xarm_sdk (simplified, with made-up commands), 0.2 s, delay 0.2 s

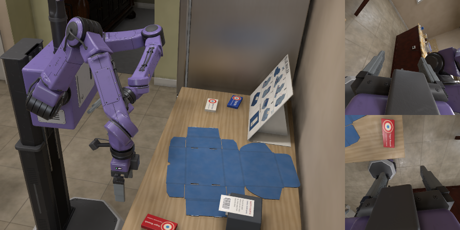R 391 -462 219, 0 0 -100, 0 -100 0, 94. L 254 -222 278, -48 -83 -30, -66 11 74, 94. Base. Camera 623 -1311 1031, -9 84 -54, 99 13 3
right.set_servo_cartesian([390.8, -462.4, 218.7, 180.0, 0.0, 0.0])
right.set_gripper_position(850)
left.set_servo_cartesian([254.4, -221.9, 278.1, 111.9, -36.6, -43.4])
left.set_gripper_position(850)
base.move(0.0, 0.0, 0.0)

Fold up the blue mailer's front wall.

left.set_servo_cartesian([216.0, -183.6, 235.0, 123.6, -31.8, -62.8])
